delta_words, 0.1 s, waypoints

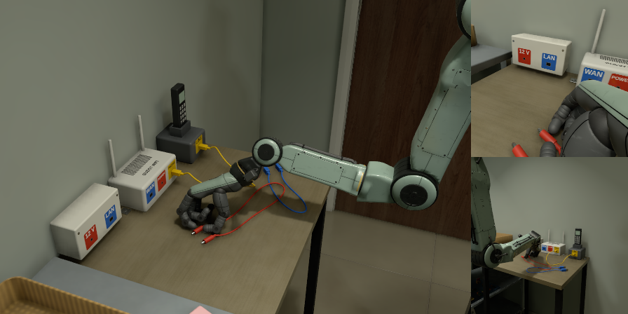R -90 829 972, -21 87 -46, -95 -7 31, 5, tips 23 39 128, 24 74 131, 7 52 90, -13 48 80. Base. Camera 1608, 0 53 85, 100 0 0

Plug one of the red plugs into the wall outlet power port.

R down 1 tipnear 1 cw 1 close 4t500502500i500495500m501500499r500501499 B500500501
